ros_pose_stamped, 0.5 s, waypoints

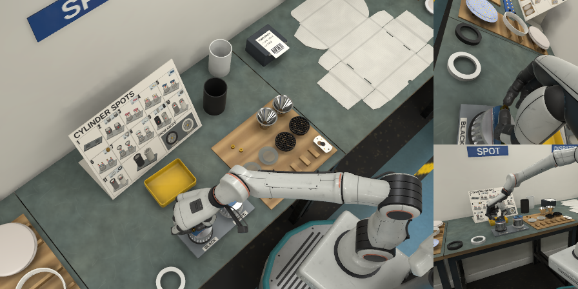R 512 353 87, 1 -1 -100, 57 82 0, 0, tips 25 50 154, 26 81 156, 9 62 104, -14 57 92, -30 55 83. Base. Camera 214 678 1566, 26 -36 -89, -76 -65 4
pose: {position: {x: 0.5122, y: 0.3525, z: 0.0866}, orientation: {x: 0.296, y: 0.955, z: -0.002, w: 0.004}}
gripper: {position: 0.0000}
thumb: {thumb_x: 0.0246, thumb_y: 0.0503, thumb_z: 0.1538}
index: {index_x: 0.0260, index_y: 0.0806, index_z: 0.1561}
middle: {middle_x: 0.0091, middle_y: 0.0618, middle_z: 0.1036}
ring: {ring_x: -0.0142, ring_y: 0.0570, ring_z: 0.0923}
little: {little_x: -0.0301, little_y: 0.0555, little_z: 0.0830}
base: {forward: 0.0000, left: 0.0000, turn_left: 0.000}

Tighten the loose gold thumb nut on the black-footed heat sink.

pose: {position: {x: 0.5121, y: 0.3524, z: 0.0867}, orientation: {x: 0.296, y: 0.955, z: -0.002, w: 0.004}}
thumb: {thumb_x: 0.0247, thumb_y: 0.0570, thumb_z: 0.1516}
index: {index_x: 0.0271, index_y: 0.0741, index_z: 0.1529}
middle: {middle_x: 0.0092, middle_y: 0.0619, middle_z: 0.0944}
ring: {ring_x: -0.0141, ring_y: 0.0580, ring_z: 0.0841}
little: {little_x: -0.0298, little_y: 0.0576, little_z: 0.0759}
